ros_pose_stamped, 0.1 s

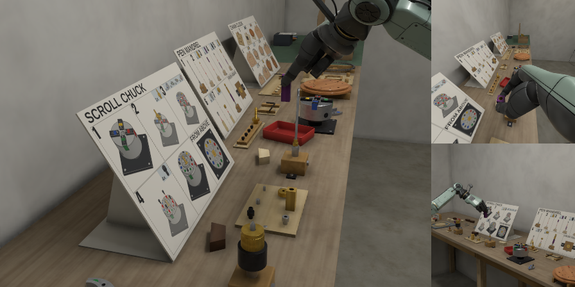R 601 -279 257, 57 -23 -79, -37 -93 0, 4, tips 19 41 148, 21 73 150, 8 54 76, -14 51 67. Base. Camera 768 598 468, -1 -92 -38, -100 2 -2
pose: {position: {x: 0.6005, y: -0.2787, z: 0.2568}, orientation: {x: 0.929, y: -0.176, z: 0.321, w: 0.061}}
gripper: {position: 0.0036}
thumb: {thumb_x: 0.0194, thumb_y: 0.0409, thumb_z: 0.1485}
index: {index_x: 0.0214, index_y: 0.0731, index_z: 0.1497}
middle: {middle_x: 0.0084, middle_y: 0.0542, middle_z: 0.0755}
ring: {ring_x: -0.0137, ring_y: 0.0511, ring_z: 0.0675}
base: {forward: 0.0000, left: 0.0000, turn_left: 0.000}

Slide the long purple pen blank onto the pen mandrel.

pose: {position: {x: 0.5770, y: -0.3164, z: 0.2720}, orientation: {x: 0.929, y: -0.170, z: 0.322, w: 0.064}}
gripper: {position: 0.0000}
thumb: {thumb_x: 0.0214, thumb_y: 0.0582, thumb_z: 0.1428}
index: {index_x: 0.0239, index_y: 0.0569, index_z: 0.1441}
middle: {middle_x: 0.0084, middle_y: 0.0542, middle_z: 0.0754}
ring: {ring_x: -0.0136, ring_y: 0.0511, ring_z: 0.0674}
